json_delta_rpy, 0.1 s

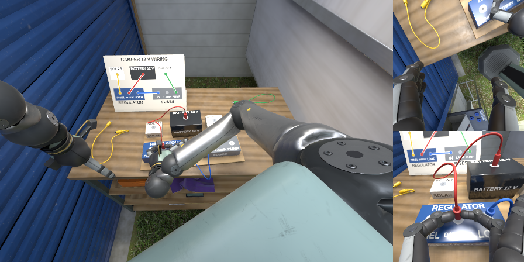R 519 -107 81, 83 -37 -42, -41 -91 1, 8, tips 0 -15 129, 23 104 128, 0 11 131, -23 104 127. L 480 131 220, 17 0 -99, -83 -54 -15, 126, tips 0 76 145, 23 -74 147, 0 -74 147, -23 -74 147. Base. Head -31 52. Camera 119 -38 681, 52 -31 -79, -51 -86 0

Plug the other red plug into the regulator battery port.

{"right": {"position": {"x": -0.5, "y": 0.4, "z": -3.2}, "rotation": {"roll": 0.0, "pitch": -0.1, "yaw": 0.0}, "grip": 0.00}, "left": {"position": {"x": -0.2, "y": 0.4, "z": 0.1}}}
